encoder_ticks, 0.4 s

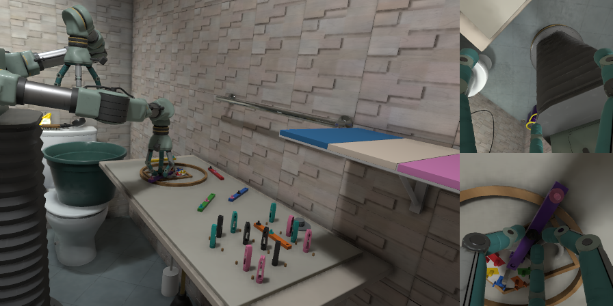R joints 82 6 -91 58 -130 103 71, 602 -31 885, 1 -4 -100, -63 77 -4, 22, tips 0 -24 147, 15 8 145, -12 9 147. L joints 107 20 -68 121 -110 132 -31, 326 55 1166, 0 0 -100, 0 -100 0, 142, tips 0 82 147, 71 -41 147, -71 -41 147. Torso joints 382. Base. Camera 333 -1162 1279, 43 87 -25, 90 -42 10
2983,2111,1008,2704,569,3224,2858,22,0,-24,147,15,8,145,-12,9,147,3265,2276,1275,3420,801,3549,1697,142,0,82,147,71,-41,147,-71,-41,147,382,0,0,2048

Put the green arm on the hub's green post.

3063,2131,1042,2742,584,3317,2823,39,0,-28,147,23,13,146,-24,14,147,3264,2276,1275,3422,800,3548,1699,142,0,82,147,71,-41,147,-71,-41,147,384,0,0,2048
